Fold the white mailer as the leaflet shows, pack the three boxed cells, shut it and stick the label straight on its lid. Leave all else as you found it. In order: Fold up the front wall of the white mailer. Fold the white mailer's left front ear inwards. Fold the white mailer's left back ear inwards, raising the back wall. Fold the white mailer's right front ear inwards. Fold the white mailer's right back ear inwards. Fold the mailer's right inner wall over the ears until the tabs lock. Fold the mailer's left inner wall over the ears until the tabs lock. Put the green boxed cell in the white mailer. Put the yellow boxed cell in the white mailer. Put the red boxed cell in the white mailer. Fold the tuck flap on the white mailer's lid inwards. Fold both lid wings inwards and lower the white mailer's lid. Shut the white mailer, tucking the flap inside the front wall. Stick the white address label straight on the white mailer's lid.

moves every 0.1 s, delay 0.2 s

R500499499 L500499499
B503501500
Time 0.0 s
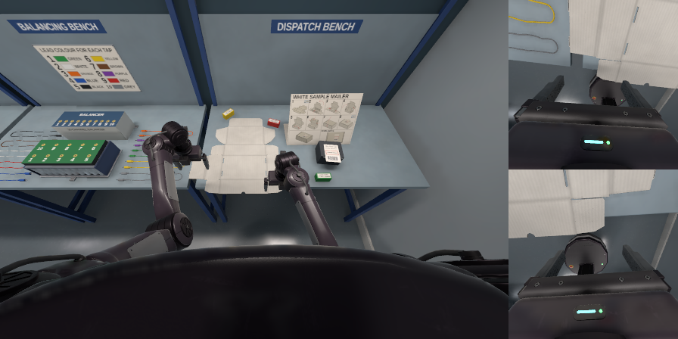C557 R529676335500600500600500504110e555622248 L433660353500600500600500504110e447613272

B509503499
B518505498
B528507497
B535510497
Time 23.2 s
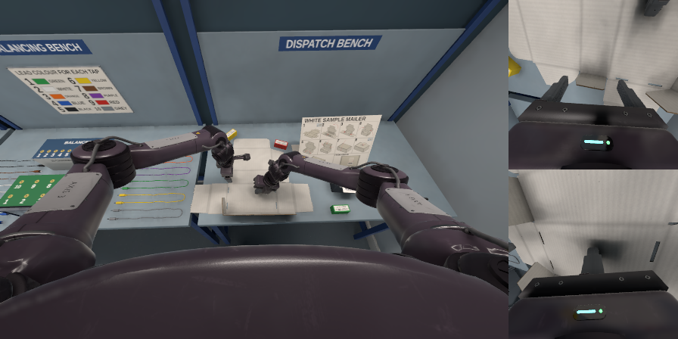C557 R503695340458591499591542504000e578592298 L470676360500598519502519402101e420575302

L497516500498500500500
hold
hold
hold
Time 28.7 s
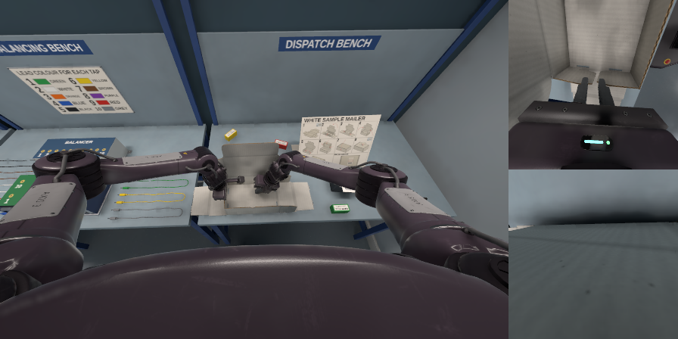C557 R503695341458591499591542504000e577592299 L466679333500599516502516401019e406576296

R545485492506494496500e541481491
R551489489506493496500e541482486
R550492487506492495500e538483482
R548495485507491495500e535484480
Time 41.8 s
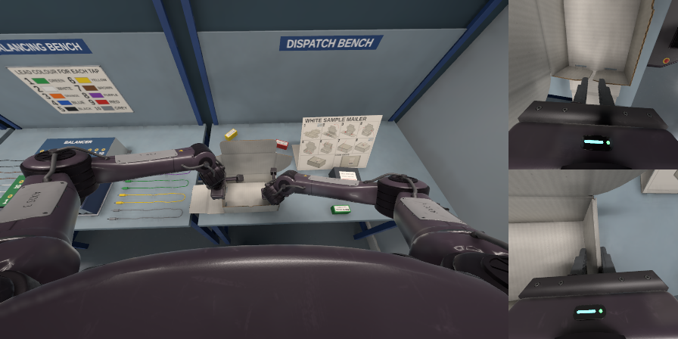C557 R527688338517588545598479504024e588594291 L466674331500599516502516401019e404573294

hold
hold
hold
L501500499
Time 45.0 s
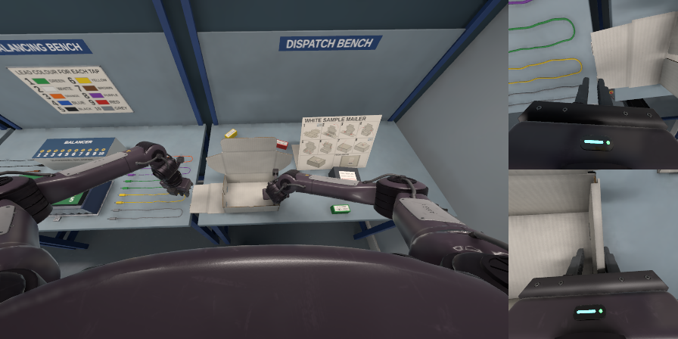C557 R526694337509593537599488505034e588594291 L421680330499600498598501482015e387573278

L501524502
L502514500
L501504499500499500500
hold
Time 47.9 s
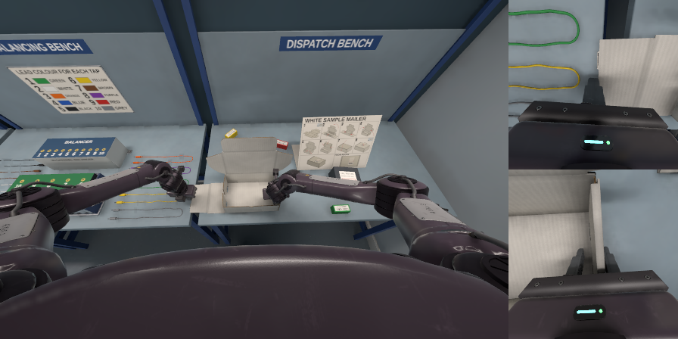C557 R527694338509593537599488505034e589594291 L421696332499599512600502497000e390581275

L510488499503491495500
L511485500501499488500
L513483500501504483500
L515483500502503481500
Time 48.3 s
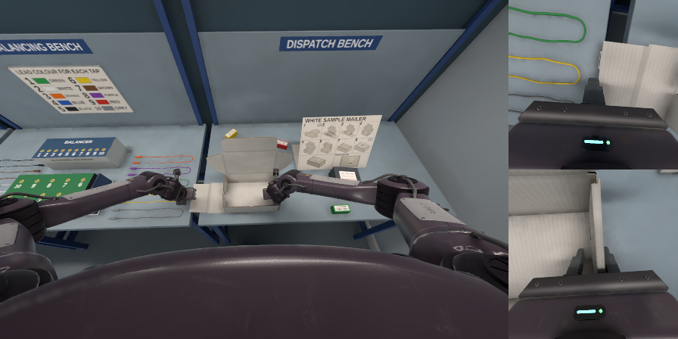C557 R527694338509593537599488505034e589594291 L422693332498597526600500509000e385578269

L518483500501501480516
L522484500501501480500
L525487500501501480500
L526492501501501481500
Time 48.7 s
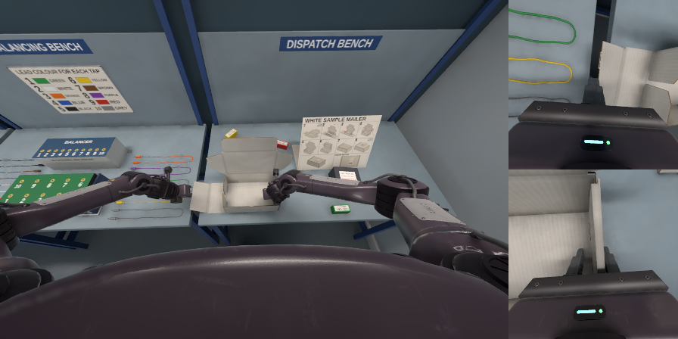C557 R527694338509593537599488505034e589594291 L426686332523593527597475506000e380574263

L523499502501500484540
L520508501501500488532
L523506500500500492540
L526495500500500496527
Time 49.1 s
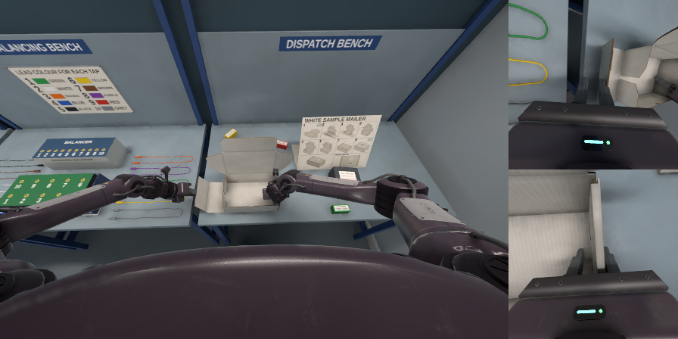C557 R527694338509593537599488505034e589594291 L434682333547584529586450505026e379575261

L532487501501500498500e501499505
R504508500 L538486501502499499500
L541488502503498504491
L540492502503498511500
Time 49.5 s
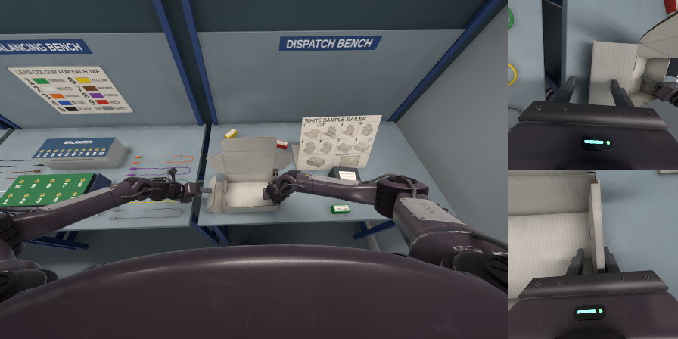C557 R527694338509593537599488505034e589594291 L445681333554579530582443504067e381577262

L537496501503498515479
L533499501504498517500
L526502501503499518488
L521504503502499518500
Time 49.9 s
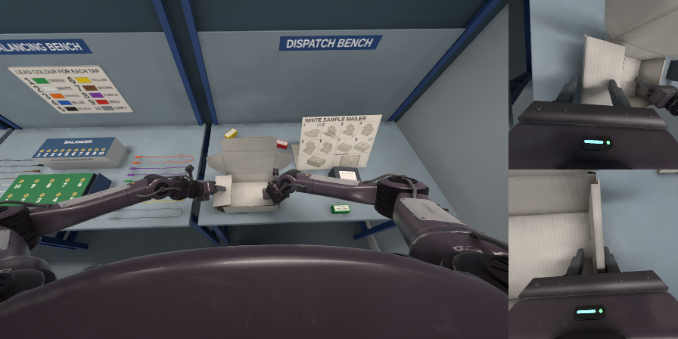C557 R527693338509593537599488505034e589594291 L462677334542584535588453505052e384580267

L513507504502499518497e526511525
L506513506503499517500
R503509500 L503519506503500515492
L500522506502500515500
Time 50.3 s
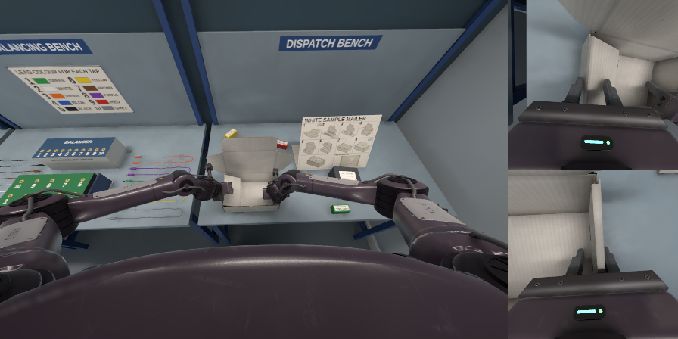C557 R527694338509593537599488505034e588594291 L470678335517590539598479505039e394586276

R503507500502501500504 L498521505501501515494
R503504500 L493517506501501515500
R503500500 L491514504501500515497
R503497500 L488513502500499516500
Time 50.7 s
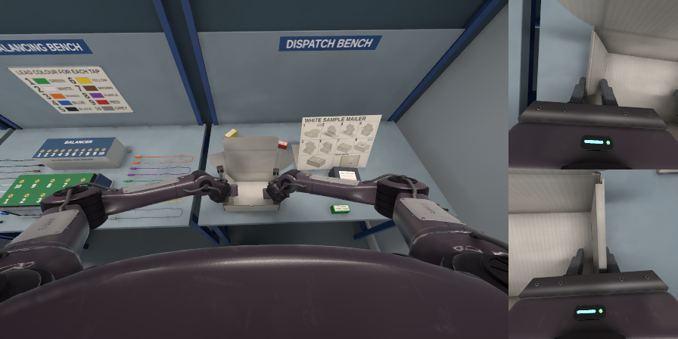C557 R527694338509593537599489504034e588594291 L468685338495590543600503505027e404591282

R502497500 L490512501500499513500
L493508500500499507500e512503505
L496506499500499503497
L496505499
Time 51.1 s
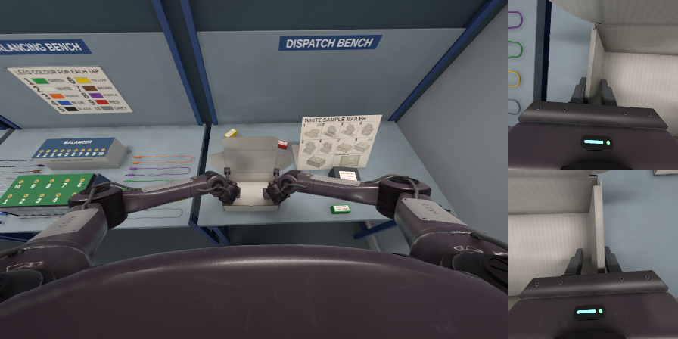C557 R527693337510592538599488504038e589594290 L465689338477587543597523504026e411595284

hold
hold
hold
hold
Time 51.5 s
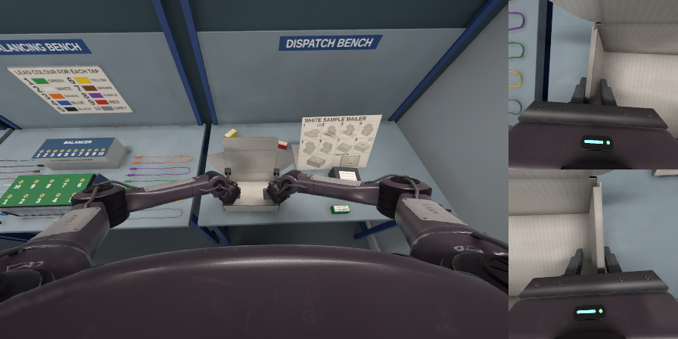C557 R527692337510592538599488503038e589594290 L465689338477587543597524505025e412595284

hold
R501500498 L497504499500500502500
hold
hold
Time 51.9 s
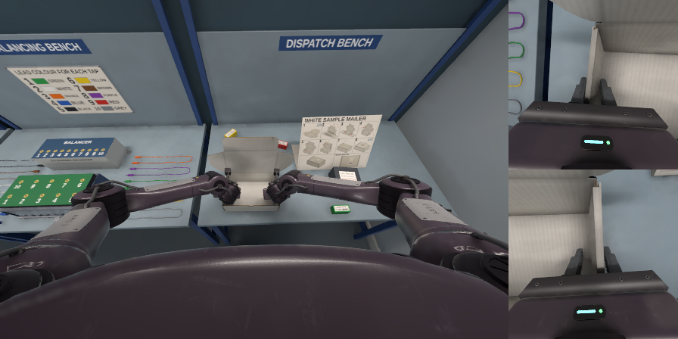C557 R527692337510592538599488503038e589594290 L465689338476587543597524505024e412595284

R501500499
hold
hold
L497506499
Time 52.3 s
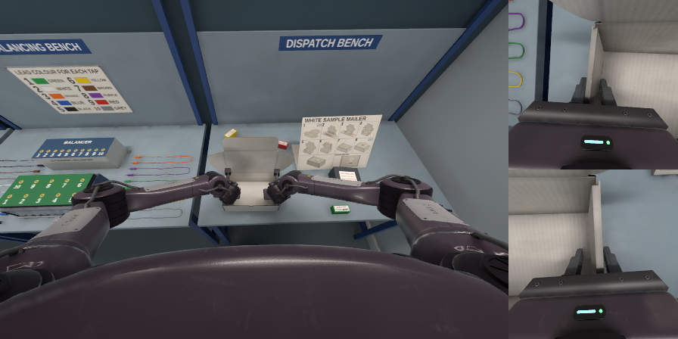C557 R527693337510592538599488503038e590594290 L465689338476587543597524504024e412595284

L496508499
L496511499
L495513499
L495515499
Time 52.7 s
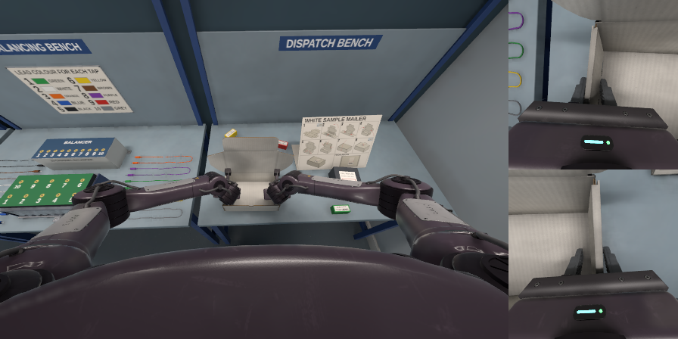C557 R528693337510592538599488503038e590594290 L465690338476587543597524504025e412595285

L495518499500499503509
L495519499
L495519499
L496518499501499502500
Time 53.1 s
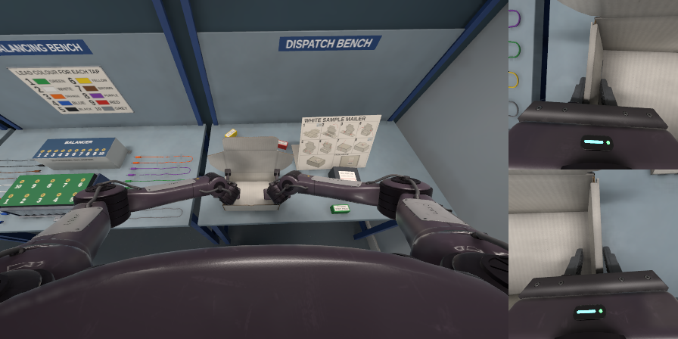C557 R527693337510592539599488503038e589594291 L464692340477587543597524504026e412595286

hold
hold
L496514500
L496512500
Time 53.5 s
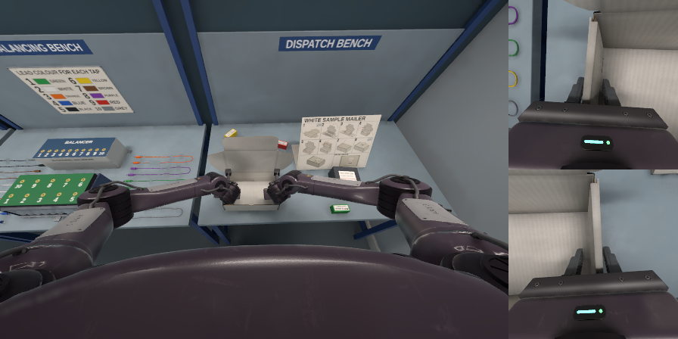C557 R527693338510592538599488503038e589594291 L464693339476588541597525504034e413596286

L496510500
hold
hold
hold
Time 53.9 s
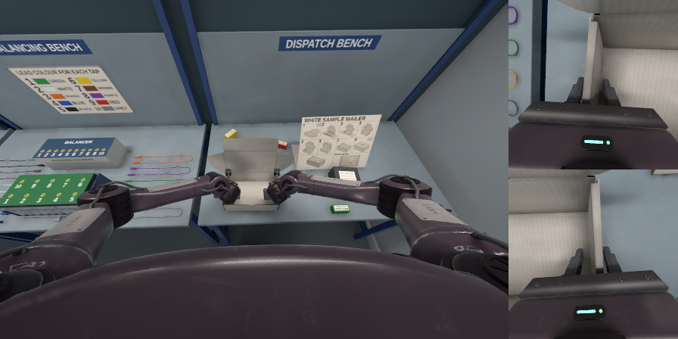C557 R527693338510592538599488504038e589594291 L464693339476588541597525504034e413596285

R500484500e503495502 L496494500
R500468500e508492502 L496477500
R500456500e509492500 L498459501e489496496
R501451497500500500540e506494500 L498449498e492499494
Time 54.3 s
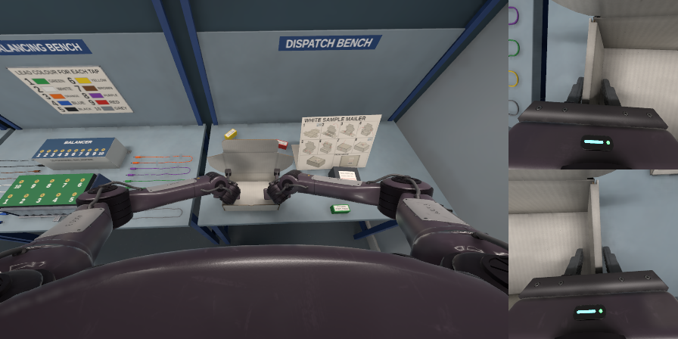C557 R527690337510592538599488504038e590593290 L464692338475588541597525504034e413596284

R507451495499500500540e507493500 L496446497e497504492
R515458494499500500540e512490499 L490451499e499506492
R530479492498500501540 L472470501
R543501490497500501540 L455490502
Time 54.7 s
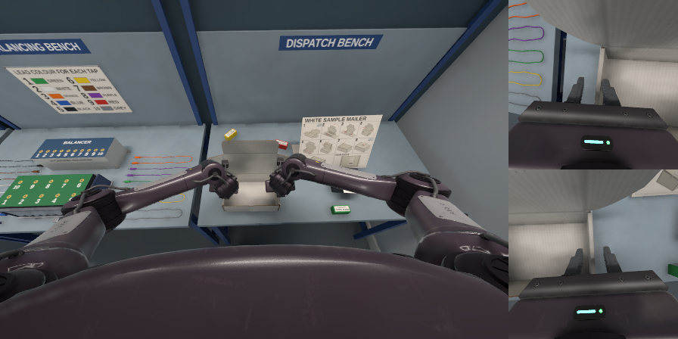C557 R529670336509592538599489504042e595590289 L463672337475587543597525505034e409596280

R549511487496500502529 L447500503
R549512486496500502500 L449503501
R548512485497500502500 L458503500
R548512485497500502500 L469502500
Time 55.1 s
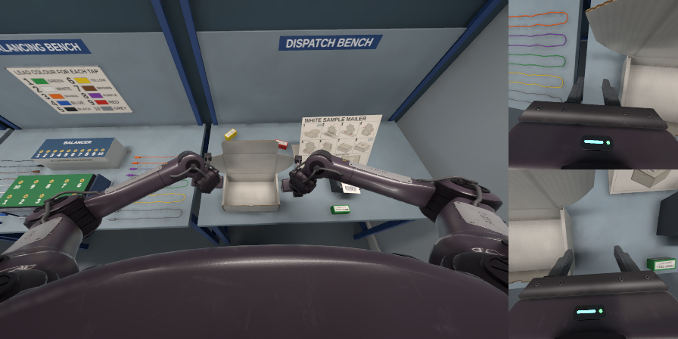C557 R545667332507594534599491504082e609583280 L447665338474587543596526505034e396590274

R549512487497500503500 L484501500
R550512487496500503500
R550512487496500502500 L500500499
R548511487497500502500
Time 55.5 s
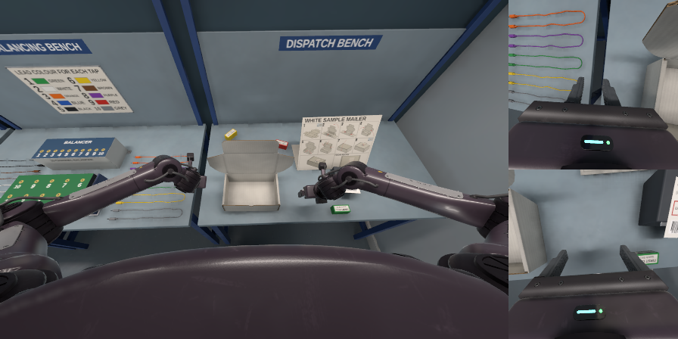C557 R567672327504596529600494505100e622573267 L433666339474587543596526505034e387583269

R546511486497500502500
R545510487497501502500
R537509489498500502500
R527506492498500501500
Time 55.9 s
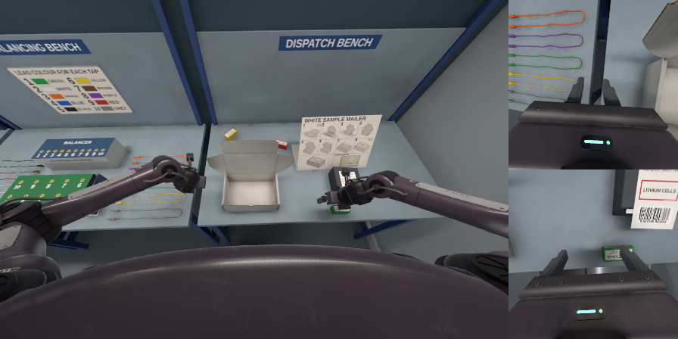C557 R588678321501597524600498505100e628565258 L433666339474587543596526505034e386583268

R515503495
R504500499500500500500
hold
R499499499
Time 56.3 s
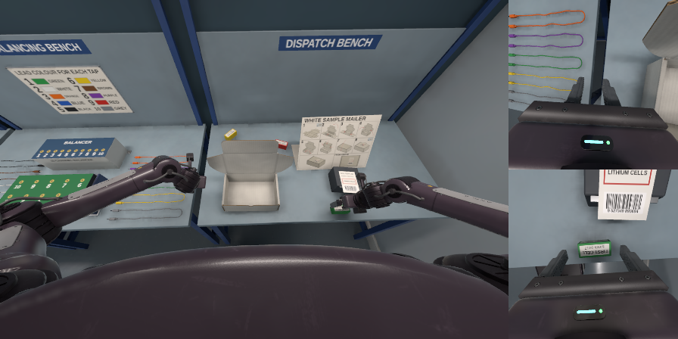C557 R601681318499598521600500505100e629562254 L433666339474587543596526505034e386583268

hold
hold
L499499499
R499499498 L498499498
hold
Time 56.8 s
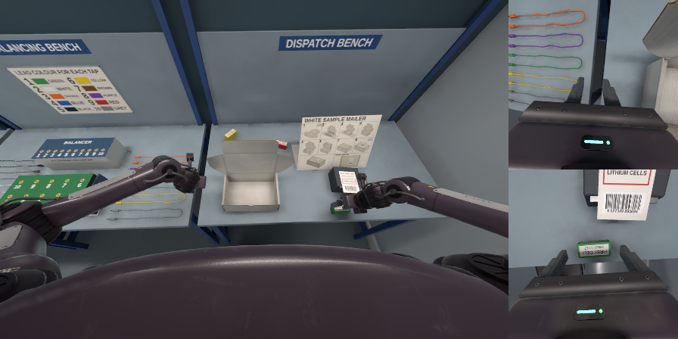C557 R601681318499598521600500505100e629562254 L433666339474587543596526505034e387583268

hold
hold
R499515499
R500530498500501500469e493518513
R500532498
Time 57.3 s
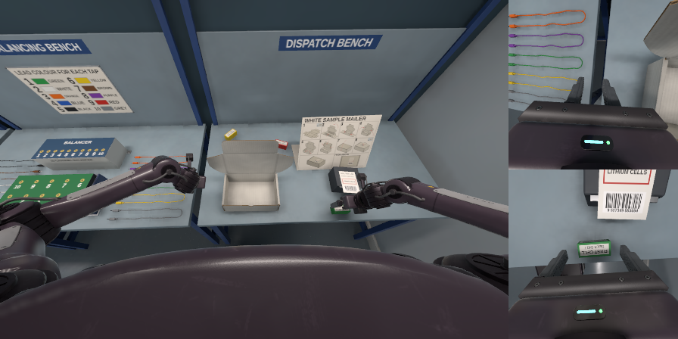C557 R601681318499598521600500505100e629562254 L432666339474587543596526505034e386583268

R500525500
R499514498
R499503498
hold
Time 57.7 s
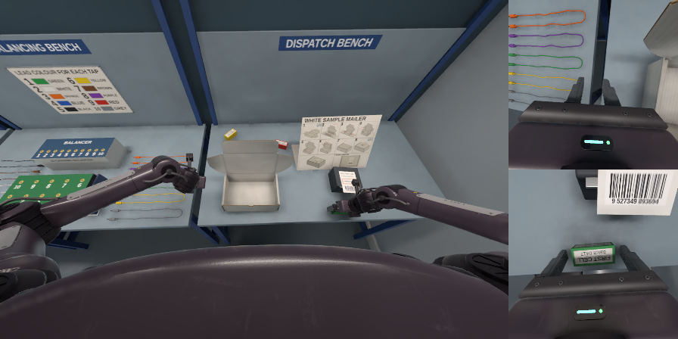C557 R601694318499598521600500504100e626569258 L432666339474587543596526505034e386583268

hold
hold
hold
R500499500500500500493
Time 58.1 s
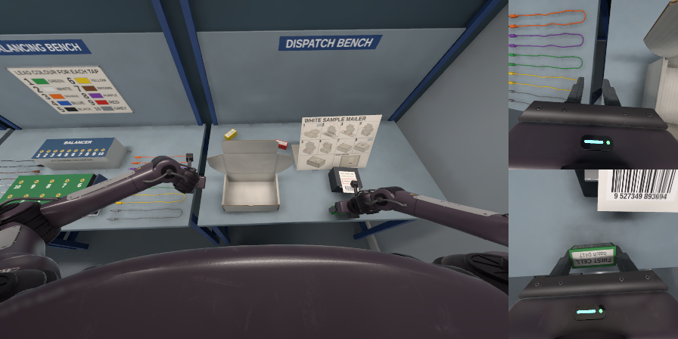C557 R601695317499598521600500504075e626570259 L432666339474587543596526505034e386583268

R500496499500500500504
R499483499
R496469500
R482466500
R465472501
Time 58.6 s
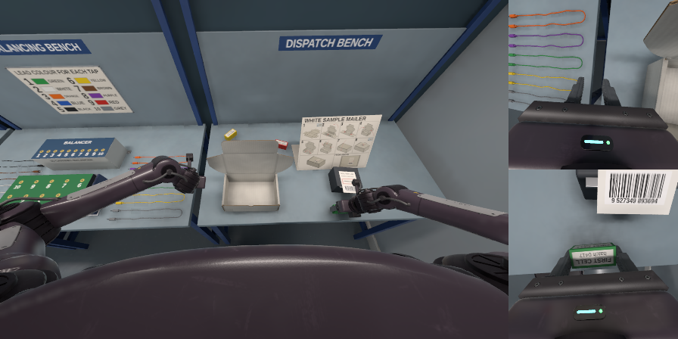C557 R601690317499598521600500504075e627568257 L432666339474587543596526505034e386583268

R454479506
R449485510
R449486514500501500500
R451484515e485518528
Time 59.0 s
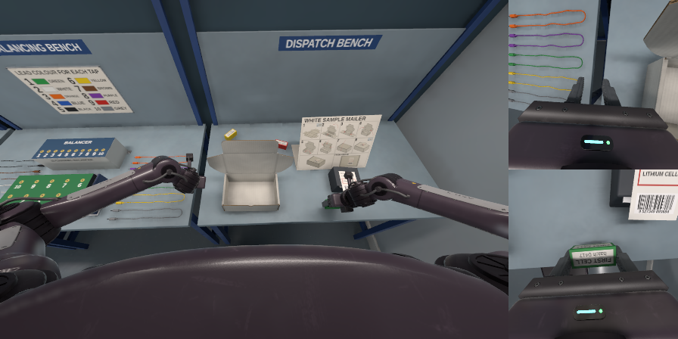C557 R585679320499598521600500504075e627565258 L432666339474587543596526505034e386583268

R451483516e482517531
R451483515e478518532
R451483515e474518533
R451483515e470517534
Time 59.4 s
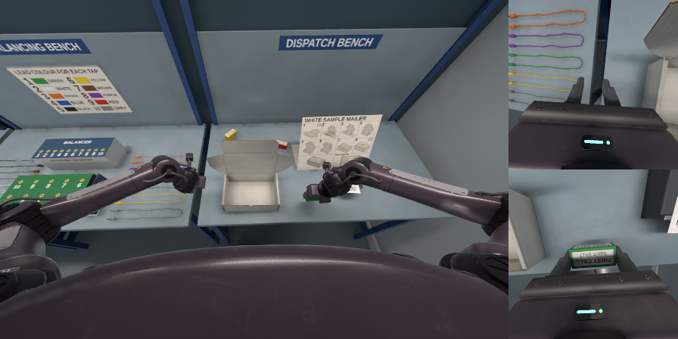C557 R563672326499598521600500503075e621573269 L432665339474587543596526505034e386583268

R450485513500501500500e466516534
R449488510e463515533
R448492505e460515530
R447497499e458514527
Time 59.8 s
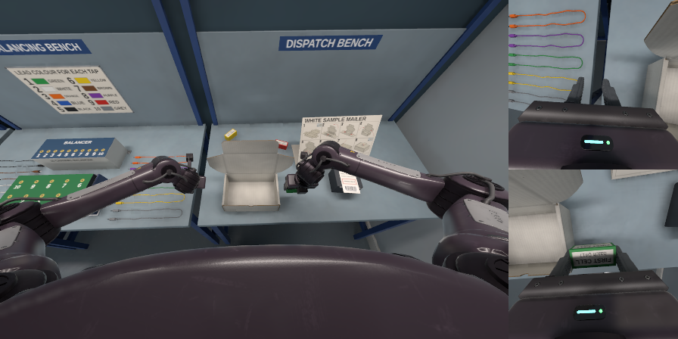C557 R542666333499598521600500502075e609580283 L432666339474587543596526505034e387583268

R447501493
R450504489
R456506488
R465505490
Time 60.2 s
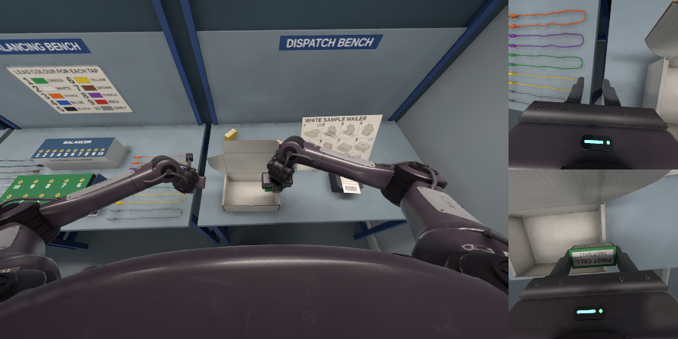C557 R519665332499598521600500502075e591586294 L433665338474587543596526505034e387583267

R481502493
R495500497
hold
R502499499
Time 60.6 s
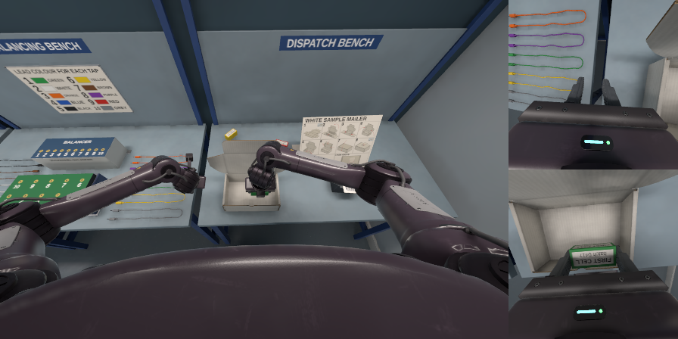C557 R506667329500598521600500502075e579591298 L433666339474587543596526505034e387583268

hold
R500499498501501500500
R500509499
R501526499500500500500
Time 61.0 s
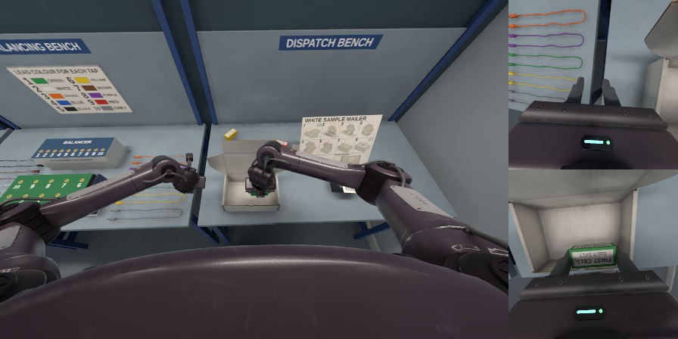C557 R506667329499598521600500502075e578591298 L433665339474587543596526505034e387583268

R501539499e498508494
R501545499e495508494 L501499499
R502542499e494508495
R502533498
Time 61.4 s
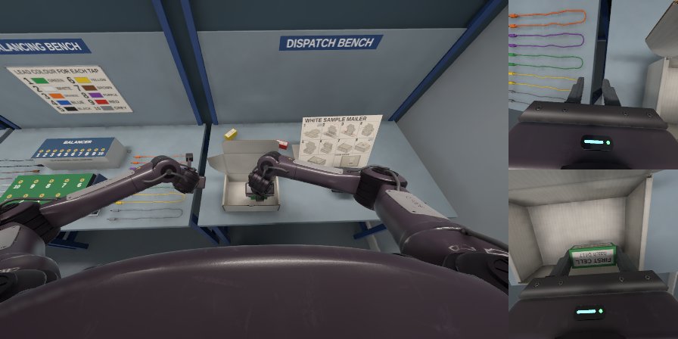C557 R506681329500598521600500502075e578594296 L433666339474587543596526505034e387583268

R501520499501500501512
R500509499
R501502499500500500500
hold
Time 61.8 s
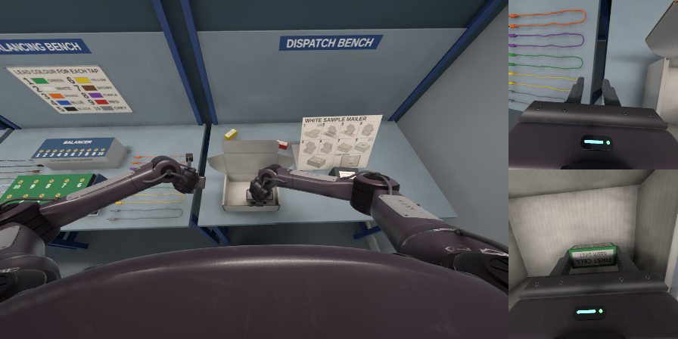C557 R506693329500598521600500502075e576597294 L433666338474587543596526505034e387583267

hold
R501500499
hold
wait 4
R502499499
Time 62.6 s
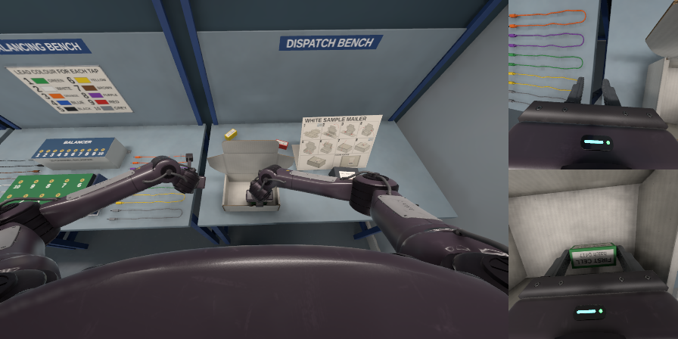C557 R506694329500598521600500502087e575597294 L433666339474587543596526505034e387583268

hold
R502499499
hold
hold
R501483499 L487497499497503499528
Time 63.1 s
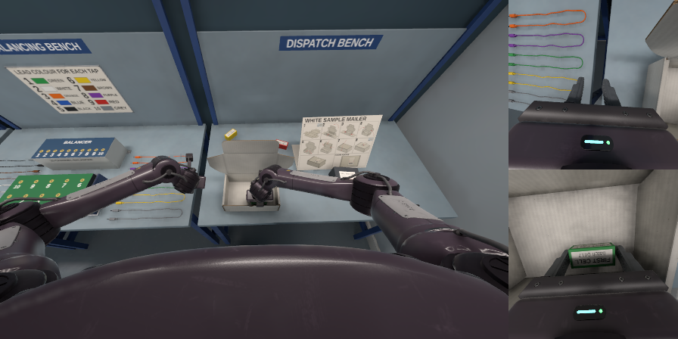C557 R507694329500598521600500502087e576597294 L433666339474587543596526505034e387583268

R501466499 L472495499495506497500e483479489
R501455500 L461492499493508496500e480474485
R503452498 L456492498492509495500e482475483
R515457494 L454492499492509495500e485477484
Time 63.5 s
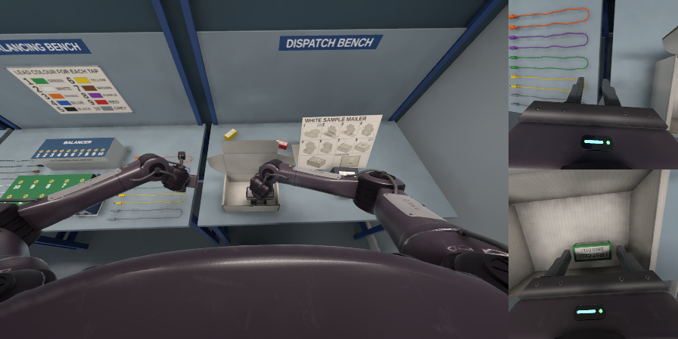C557 R507684329499598521600500502087e577596294 L424665338479590539597523498034e383578265

R528468490 L454491499491510495500
R532481488 L456491498491510495500
R529491489 L459491498492508496500
R517497493 L466493498494507497500
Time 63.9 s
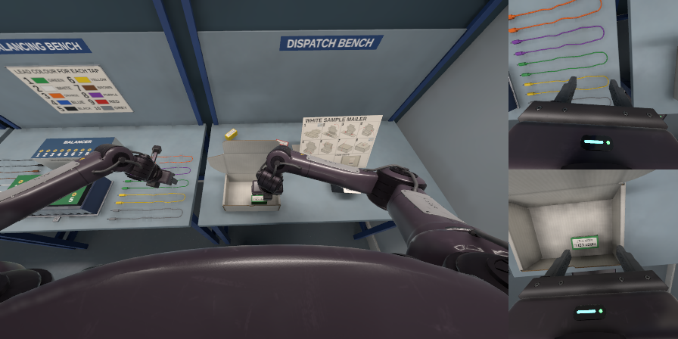C557 R515668326499598522600500502087e586591294 L404661339492595529597514481062e377568257

L474495499495505497500
L485497499497503498500
hold
hold
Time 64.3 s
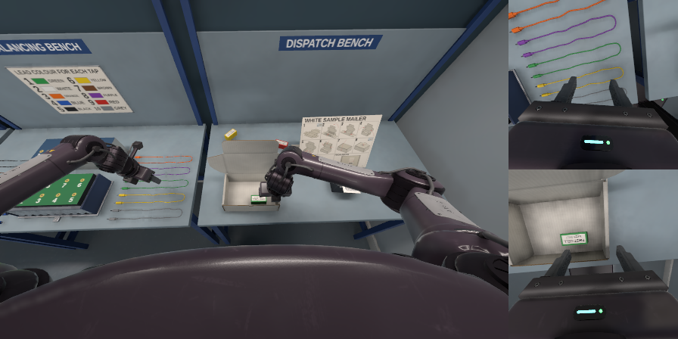C557 R520667324499598521600500502087e592590292 L390659338499598521595507471062e374564256

hold
hold
hold
L501499499
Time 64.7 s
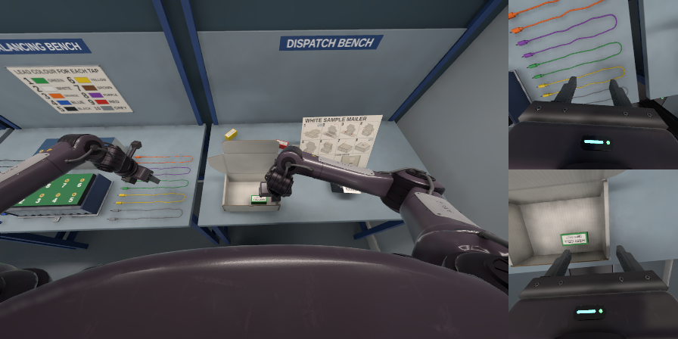C557 R520667324500598521600500502087e592590292 L390659338500598521595507470062e374564255

L502499499
hold
L502499499
hold
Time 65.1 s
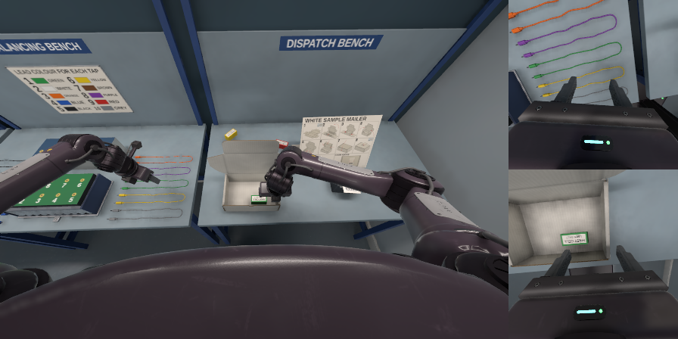C557 R520667324500598521600500502087e592590292 L390659338500598521595507470062e375564255

hold
B501500497
B502501489
B504501478
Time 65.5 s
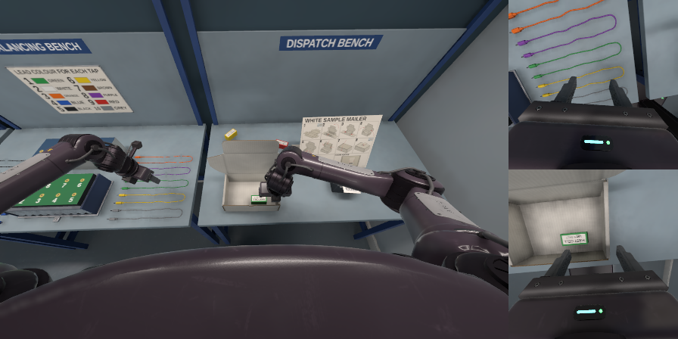C557 R520667324500598521600500502087e592590292 L390659338500598521595507470062e374564255

B506502466
B509502455
B511503445
B512503438
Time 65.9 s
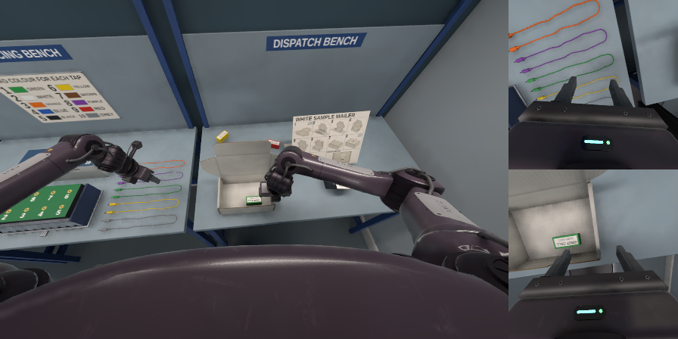C557 R520666324500598521600500502087e591590293 L390659338500598521595507470062e375564253

B513503432
B514503427
B515503424
B515503424
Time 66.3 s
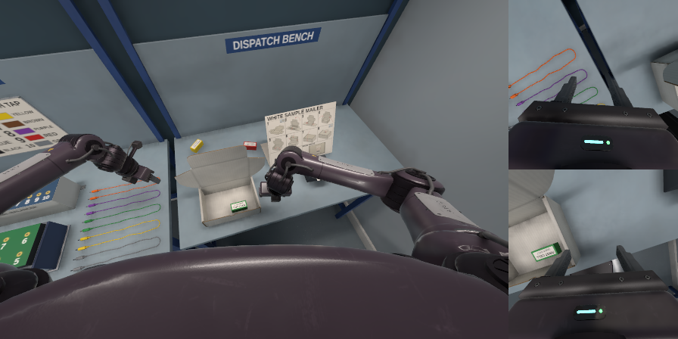C557 R520667324500598521600500502087e591590293 L390659338500598521595507470062e374564251

B514503425
B514503428
B513503433
B511503440
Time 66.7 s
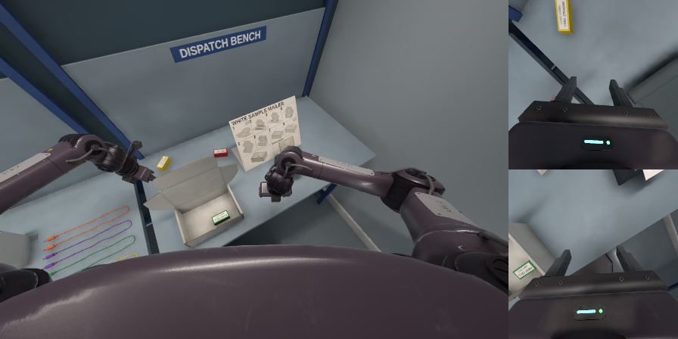C557 R520667324500598521600500502087e590590293 L390659338500598521595507470062e374564251

B510503448
B508502458
R501499499 B506501468
B504501479
